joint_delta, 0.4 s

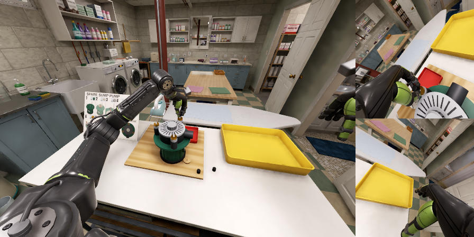R joints 119 44 -94 84 -96 81 -137, 577 -239 1209, -1 0 -100, 100 -4 -1, 96, tips 15 -12 123, 21 106 124, 4 106 125, -13 107 122, -28 104 102. L joints 74 46 -45 91 60 -90 23, 582 279 1103, 0 2 -100, -99 14 0, 8, tips 15 -35 124, 24 -56 125, 6 -59 125, -10 -40 59, -21 -40 54. Torso joints 434. Base. Camera 103 42 1423, 74 39 -55, 47 -88 0

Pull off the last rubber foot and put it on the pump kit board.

R500500500499500500500500 L503498500497500497499492t502477491i497512495m500512494r500499498l500499498 B500500500
